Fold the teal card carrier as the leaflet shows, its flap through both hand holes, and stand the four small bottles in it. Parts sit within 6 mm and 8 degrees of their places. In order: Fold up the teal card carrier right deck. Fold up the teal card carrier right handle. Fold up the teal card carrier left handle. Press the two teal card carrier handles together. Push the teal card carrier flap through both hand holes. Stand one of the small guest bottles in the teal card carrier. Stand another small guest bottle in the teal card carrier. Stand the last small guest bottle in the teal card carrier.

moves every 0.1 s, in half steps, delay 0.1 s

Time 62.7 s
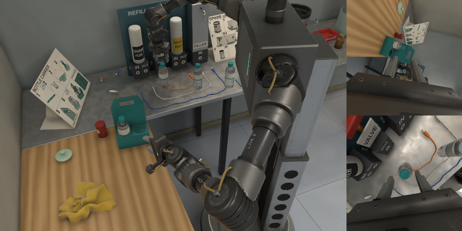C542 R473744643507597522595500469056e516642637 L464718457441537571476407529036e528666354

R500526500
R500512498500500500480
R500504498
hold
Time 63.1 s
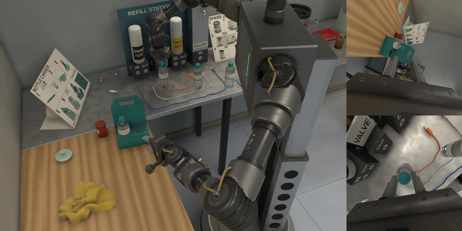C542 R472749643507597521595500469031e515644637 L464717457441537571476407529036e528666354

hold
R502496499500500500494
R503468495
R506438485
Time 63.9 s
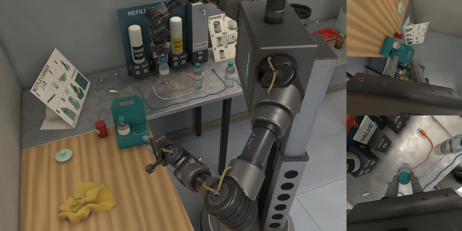C542 R475737636506597522596501471030e519638639 L464717458441537571476407529036e528666354

R506476364499490498500e440472451
R489480359499490498500e422466432
R478484359499490498500e415472418
R472484360500490500500e414470405
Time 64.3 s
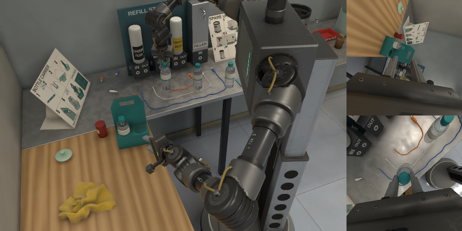C542 R477730611505597522597500477030e510632632 L464717458441537571476407529036e528666354

R472486360500490500500e417472394
R470484361500490500500e425478393
R472486362500490500500e433484387
R472484362500490500500e439476378
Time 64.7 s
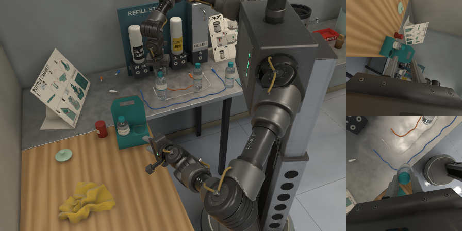C542 R472728585504597523599500483030e494628613 L464718457441537571476407529036e528666354

R475486362500488500500e448474374
R482486362498488500500e458486377
R494490361498490500500e467490379
R500492364500492502500e476484371
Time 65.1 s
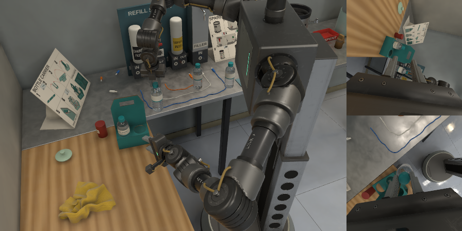C542 R467725555502597523600500491030e483624583 L464718457441537571476407529036e528666354

R478500377500492502500e483492375 L502500500
R443504396500492500500e489506384
R416510430e493520408
R408512462
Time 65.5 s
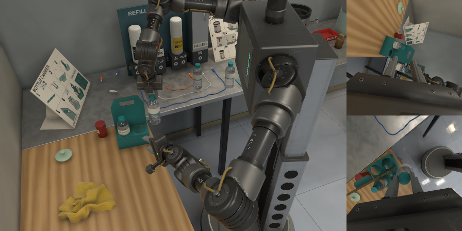C542 R461726532501597523600500496030e480624560 L465717457441537571476407529036e528666354

R417510484500498502500
R434506492
R463500499
R485498501500500502500
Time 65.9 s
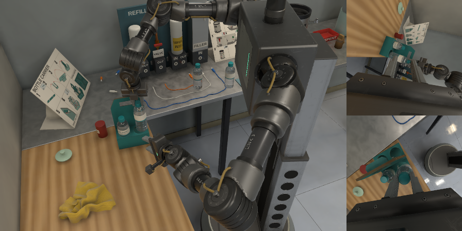C542 R448728528501597523600500497030e480628553 L464718457441537571476407529036e528666354

hold
hold
hold
hold
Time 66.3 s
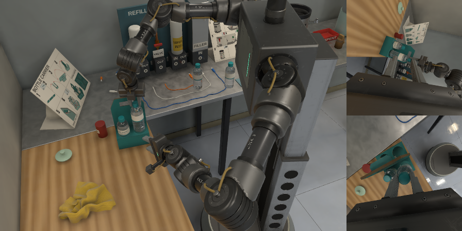C542 R446728528500597522600500497030e480629552 L464718457441537571476407529036e528666354

hold
R501498502
hold
hold
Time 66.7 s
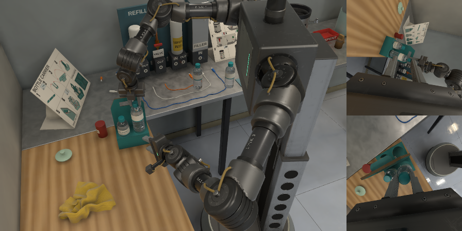C542 R446728528500597523600500497030e480629553 L464718457441537571476407529036e528666354

hold
R502500507
R503504513
R503514511
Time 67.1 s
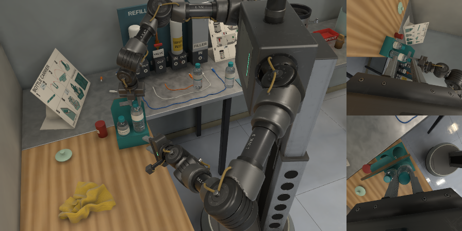C542 R446728529500597523600500497030e480629553 L464718457441537571476407529036e528666354

R501526506
R500548500
R500566500
R502576499
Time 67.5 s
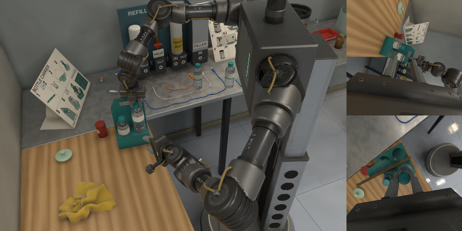C542 R446735530501597522600500497030e480635553 L464718457441537571476407529036e528666354

R500570500
R500552500e500552492
R500530500e500540498
R502512500
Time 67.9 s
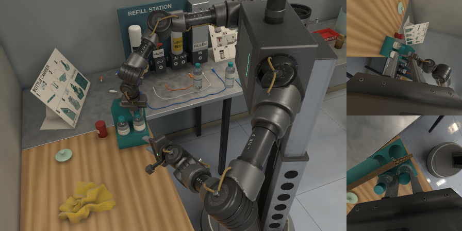C542 R446747530500597523600500497030e480644551 L464718457441537571476407529036e528666354

hold
hold
hold
hold
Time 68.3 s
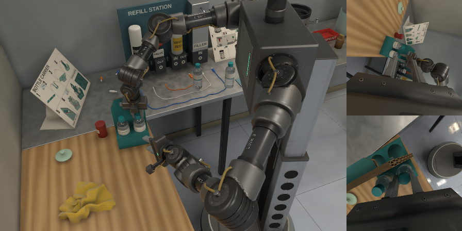C542 R446748530500597523600501497030e480646552 L465718457441537571476407529036e528666354

R500502500500500500514
hold
hold
hold
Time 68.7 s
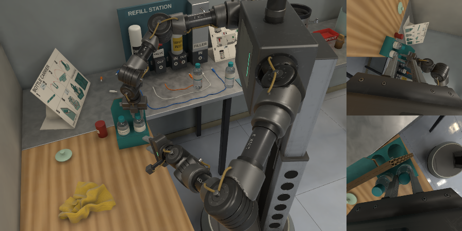C542 R446748530500597523600501497035e480646551 L464718457441537571476407529036e528666354

hold
hold
R502482499
R507452496
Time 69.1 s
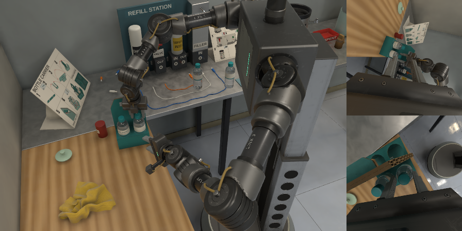C542 R446748530500597523600501497044e480646551 L464718457441537571476407529036e528666354

R530428495499494498500
R568426500499484498500
R603444517498472500500
R623466544498464500500e503452597
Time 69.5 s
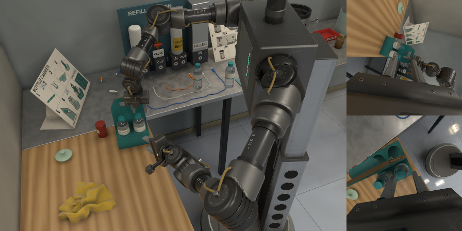C542 R451738529500598522600500502044e479637557 L464718457441537571476407529036e528666354

R615486579496458499500e510466611
R595498611495456497500e519474626
R569502634495452497500
R552502644497450495500
